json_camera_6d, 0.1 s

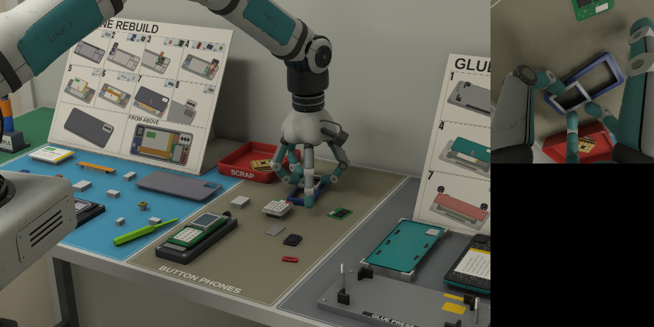R 123 35 1528, 5 92 39, -92 -11 37, 40, tips 0 -29 132, 106 -35 135, 16 22 133, -16 22 133, -106 -34 135. Base. Camera 644, -4 -92 -39
{"arm": {"position": [0.123, 0.035, 1.528], "rotation": [-0.385, 0.373, -0.844, -0.922, -0.110, 0.372], "gripper": 0.040, "thumb": [0.000, -0.029, 0.132], "index": [0.106, -0.035, 0.135], "middle": [0.016, 0.022, 0.133], "ring": [-0.016, 0.022, 0.133], "little": [-0.106, -0.034, 0.135]}, "base": [0.000, 0.000, 0.000]}

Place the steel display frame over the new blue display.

{"arm": {"position": [0.123, 0.035, 1.528], "rotation": [-0.385, 0.373, -0.844, -0.922, -0.111, 0.371], "gripper": 0.025, "thumb": [0.000, -0.025, 0.131], "index": [0.100, -0.033, 0.140], "middle": [0.013, 0.018, 0.131], "ring": [-0.014, 0.017, 0.132], "little": [-0.100, -0.032, 0.140]}, "base": [0.000, 0.000, 0.000]}
